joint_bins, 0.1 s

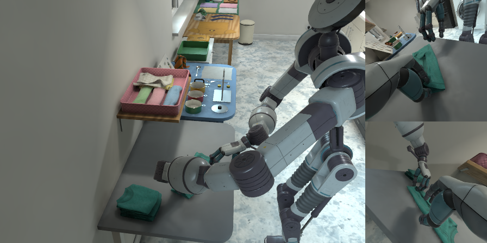R joints 33 32 -75 124 -27 -66 70, 457 89 819, 37 17 -91, 86 29 41, 50, tips 21 23 153, 30 93 155, 6 93 155. L joints 80 46 -99 77 127 -56 -96, 634 213 770, -2 -7 -100, 27 96 -7, 20, tips 21 -38 153, 30 -78 154, 6 -78 154. Torso joints 537. Base. Camera 456 1285 1892, 13 -82 -56, -99 -15 -1

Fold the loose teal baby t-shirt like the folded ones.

128 128 128 128 128 128 128 107 128 128 128 128 128 128 128 128 128 132 128 124 132 120 131 136 55 128 129 128 128 127 128 128 128 128 128 128 128 128
